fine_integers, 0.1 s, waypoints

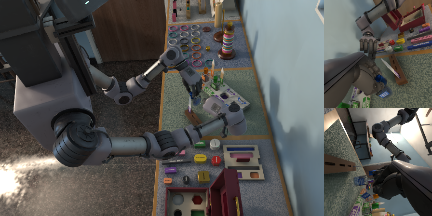R 583 50 114, 30 76 -58, -70 59 41, 0, tips 15 41 124, 21 52 125, 5 52 125, -12 43 56, -28 40 50. L 531 149 111, 6 -13 -99, -39 91 -14, 14, tips 14 -32 124, 22 -62 126, 5 -59 126, -11 -53 122, -30 -55 110. Base. Camera 216 -686 1083, 11 63 -77, 95 -30 -11
58345,5021,11386,-7684,22268,9209,0,1510,4074,12390,2079,5156,12546,500,5237,12472,-1174,4252,5614,-2772,4002,5042,53122,14893,11127,-6251,30423,-2185,1379,1443,-3164,12443,2173,-6161,12582,500,-5926,12552,-1132,-5337,12157,-2972,-5497,10962,0,0,0

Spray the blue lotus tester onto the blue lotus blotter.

58311,5090,11320,-7707,22278,9209,0,1717,5422,11887,1976,4325,12260,500,4742,12239,-1154,4176,5575,-2731,3928,5092,52846,14964,9966,-6291,30612,-2149,38,1856,-5361,11746,1973,-4359,11881,500,-5526,12352,-1099,-5488,12207,-3011,-5485,10964,-8,3,2
